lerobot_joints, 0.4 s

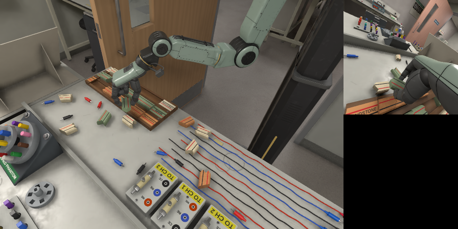R joints -43 6 102 1 -65 5, 467 404 81, 2 12 -99, 76 64 9, 17, tips 20 31 148, 20 80 150, 8 54 76, -13 52 68. Torso joints 817. Base. Camera 35 852 637, 31 -62 -72, -88 -48 3
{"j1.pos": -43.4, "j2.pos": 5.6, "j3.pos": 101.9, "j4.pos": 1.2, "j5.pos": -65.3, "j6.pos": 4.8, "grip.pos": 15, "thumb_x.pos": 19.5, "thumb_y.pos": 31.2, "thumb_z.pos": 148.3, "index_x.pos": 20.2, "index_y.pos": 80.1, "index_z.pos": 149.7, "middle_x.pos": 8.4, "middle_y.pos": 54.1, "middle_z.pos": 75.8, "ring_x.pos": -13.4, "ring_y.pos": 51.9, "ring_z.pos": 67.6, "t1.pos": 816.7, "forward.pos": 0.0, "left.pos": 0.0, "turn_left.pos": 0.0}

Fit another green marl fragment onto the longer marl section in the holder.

{"j1.pos": -39.4, "j2.pos": 5.6, "j3.pos": 101.2, "j4.pos": -11.1, "j5.pos": -64.0, "j6.pos": 17.6, "grip.pos": 1, "thumb_x.pos": 20.5, "thumb_y.pos": 46.6, "thumb_z.pos": 144.5, "index_x.pos": 22.3, "index_y.pos": 64.9, "index_z.pos": 145.5, "middle_x.pos": 8.4, "middle_y.pos": 53.7, "middle_z.pos": 75.9, "ring_x.pos": -13.4, "ring_y.pos": 52.1, "ring_z.pos": 67.6, "t1.pos": 816.7, "forward.pos": -0.2, "left.pos": 0.0, "turn_left.pos": 0.0}
